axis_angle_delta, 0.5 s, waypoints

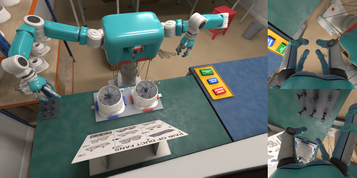R 386 -565 109, 28 26 -92, -77 64 -6, 36, tips 0 -28 123, 96 0 108, 0 21 123, -93 0 112. L 302 265 180, 1 -1 -100, -6 -100 1, 31, tips 0 22 123, 22 0 123, 0 -22 123, -22 0 123. Base. Camera 846 -262 764, -50 20 -84, 28 96 6

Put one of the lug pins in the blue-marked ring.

right position: -1.8 -6.9 -2.5; rotation: 0.59 -0.14 -0.80 10.0; gripper: 1.2; thumb: 0.0 1.5 -0.4; index: -0.2 0.0 0.2; middle: 0.0 -1.6 -0.7; ring: -0.2 0.0 -0.2
left position: 0.0 0.0 0.0; gripper: 3.1; thumb: 0.0 0.0 0.0; index: 0.0 0.0 0.0; middle: 0.0 0.0 0.0; ring: 0.0 0.0 0.0
base: 0.0 0.0 0.0
